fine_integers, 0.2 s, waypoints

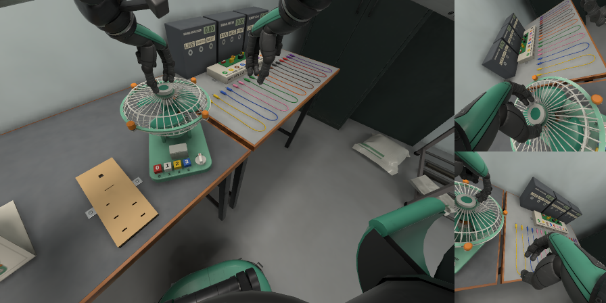R 500 -220 268, 0 0 -100, 100 1 0, 25, tips 15 27 125, 24 67 125, 6 67 125, -10 40 66, -21 39 60. L 584 3 227, -3 1 -100, -85 53 3, 47, tips 15 -16 124, 23 -77 125, 6 -78 125, -10 -40 62, -22 -39 56. Base. Camera 153 -26 448, 59 -23 -77, -30 -95 5
50040,-21995,26754,22129,22251,-15,2548,1519,2676,12450,2353,6717,12545,608,6730,12530,-977,4027,6571,-2143,3935,5953,58433,254,22712,15165,-27263,-363,4691,1475,-1553,12429,2342,-7724,12527,597,-7765,12545,-1020,-4015,6204,-2193,-3890,5603,0,0,0

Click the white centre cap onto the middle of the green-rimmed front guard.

49973,-21970,26753,22225,22200,66,2596,1518,2585,12483,2359,6770,12598,606,6738,12527,-982,4026,6579,-2122,3937,5963,60808,-1150,22984,15169,-27269,-383,4630,1484,-1493,12429,2338,-7714,12525,593,-7774,12541,-1029,-4024,6512,-2132,-3878,5934,7,10,-2
